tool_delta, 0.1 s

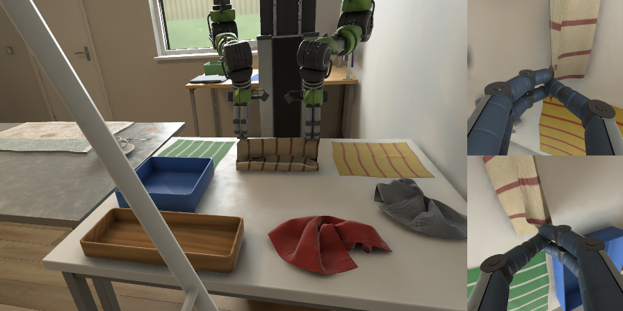R 4 330 872, -7 93 -37, -21 -37 -90, 0, tips 0 -5 145, 12 2 146, -12 4 146. L 215 338 835, -6 94 -34, 21 35 91, 0, tips 0 8 144, 12 -1 145, -12 -2 145. Base. Camera 451, -3 42 91, 100 7 0

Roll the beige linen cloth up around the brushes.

R500479491498500500500t500524485i500481490m500481490 L500520491502500500500t500478487i500518490m500517491 B500500500
